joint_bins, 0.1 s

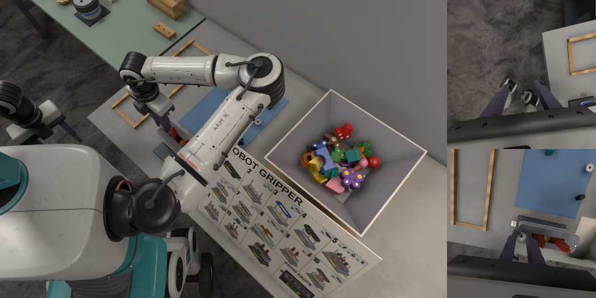R joints 100 44 -104 121 -87 81 -64, 376 -159 121, 0 0 -100, -65 -76 0, 25. L joints 112 39 -116 131 -84 71 -51, 319 140 119, 0 0 -100, 67 -74 0, 70. Torso joints 365. Base. Camera -83 -388 900, 42 5 -90, -2 -100 -7

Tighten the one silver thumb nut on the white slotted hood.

129 128 127 129 128 127 171 30 128 128 128 128 128 128 128 139 128 128 128 128
